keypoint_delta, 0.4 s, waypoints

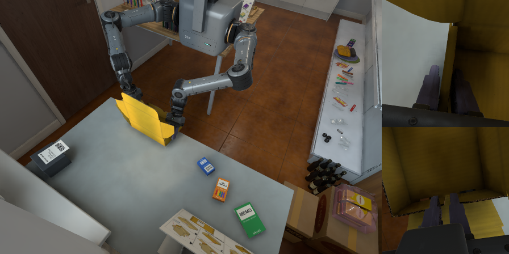R -245 861 780, 25 95 -18, -56 -1 -83, 16. L -52 901 632, -19 82 -54, -82 16 54, 21. Base. Camera 1705, 5 79 61, 100 -6 0

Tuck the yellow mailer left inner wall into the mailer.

R502509503501501504496501497 L504511503495497496502495491 B500500500
